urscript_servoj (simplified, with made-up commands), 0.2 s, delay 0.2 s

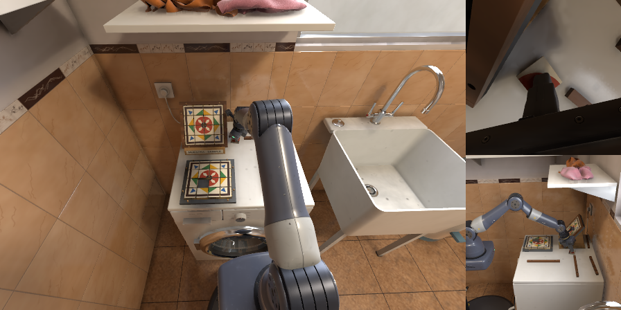R joints -3 66 53 5 38 -55, 747 46 27, 39 8 -92, 76 -59 27, 0. Torso joints 538. Base. Camera 19 145 711, 66 -7 -75, -11 -99 0
servoj([-0.0468, 1.1462, 0.9266, 0.0942, 0.6640, -0.9635])
rq_move(255)
set_torso([0.538])
set_base([0.000, 0.000, 0.0000])

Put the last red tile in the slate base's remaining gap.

servoj([-0.0408, 1.0775, 1.0691, 0.1054, 0.6118, -0.9829])
